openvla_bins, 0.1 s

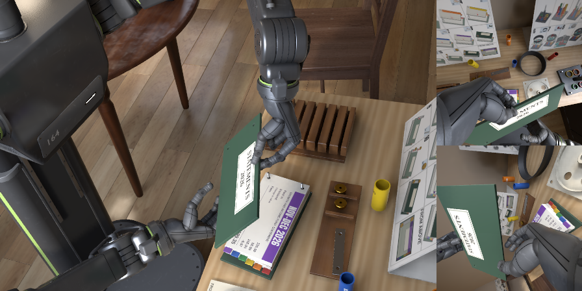R -1 87 909, 47 -88 8, 82 47 34, 26, tips 13 20 104, 18 58 105, 3 59 105, -10 59 102, -23 61 92. L 69 26 832, -58 75 30, -79 -44 -42, 0, tips 13 -33 104, 19 -44 105, 6 -45 105, -8 -36 47, -18 -35 43. Base. Camera 915, -12 -68 -72

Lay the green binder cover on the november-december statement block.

130 126 126 128 128 128 83 128 128 128 128 128 128 128 128 128 128 128 128 128 128 128 128 128 128 128 128 128 0 128 128 128 128 128 128 128 128 128 128 128 128 128 128 128 128 128 128
